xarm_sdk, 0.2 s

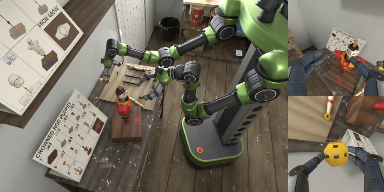R 817 -195 925, 33 48 -81, -15 87 46, 53, tips 0 -34 145, 12 36 146, -12 36 146. L 601 128 1158, 87 24 -43, 26 -97 -1, 69, tips 0 44 146, 12 -42 146, -12 -42 147. Base. Camera 655 703 1877, -6 -60 -80, -99 14 -4
right.set_servo_cartesian([817.0, -195.1, 925.0, 150.4, 21.5, 178.3])
right.set_gripper_position(357)
right.move_thumb(0.0, -34.2, 144.6)
right.move_index(11.5, 35.9, 146.2)
right.move_middle(-11.5, 35.8, 146.3)
left.set_servo_cartesian([600.6, 128.0, 1158.0, -179.0, -64.6, 14.2])
left.set_gripper_position(462)
left.move_thumb(0.0, 43.5, 145.8)
left.move_index(11.5, -42.4, 146.3)
left.move_middle(-11.5, -41.7, 146.8)
base.move(0.0, 0.0, 0.0)

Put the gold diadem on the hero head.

right.set_servo_cartesian([824.5, -165.4, 961.1, 138.0, 20.9, 159.2])
right.set_gripper_position(259)
right.move_thumb(0.0, -10.6, 138.0)
right.move_index(11.5, 15.9, 142.3)
right.move_middle(-11.5, 15.8, 142.3)
left.set_servo_cartesian([600.6, 128.1, 1158.0, -178.9, -64.6, 14.2])
left.set_gripper_position(459)
left.move_thumb(0.0, 43.5, 145.9)
left.move_index(11.5, -42.5, 146.3)
left.move_middle(-11.5, -42.1, 146.8)
base.move(-0.1, -0.1, 0.0)
